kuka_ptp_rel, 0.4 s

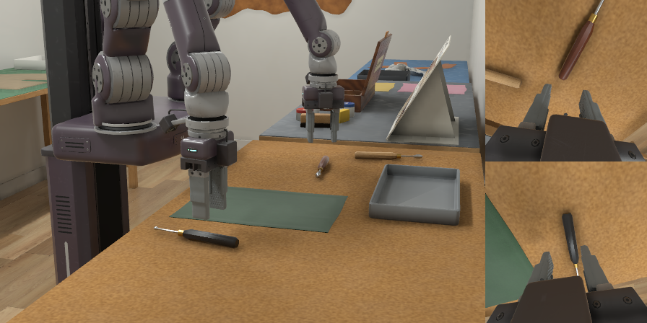R joints 41 21 19 106 1 35 -32, 336 -430 62, 0 1 -100, -17 -99 -1, 46. L joints -6 22 13 113 -1 32 -63, 411 152 63, -1 1 -100, -94 -34 0, 46. Torso joints 670. Base. Camera 719 -1432 413, -30 92 -25, 95 31 -1

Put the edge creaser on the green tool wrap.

R: PTP_REL {A1 1.35, A2 1.63, A3 0.20, A4 -1.43, A5 0.69, A6 -0.54, A7 -1.55}
L: PTP_REL {A1 -6.65, A2 3.29, A3 -0.34, A4 -4.16, A5 -0.20, A6 0.92, A7 -6.09}
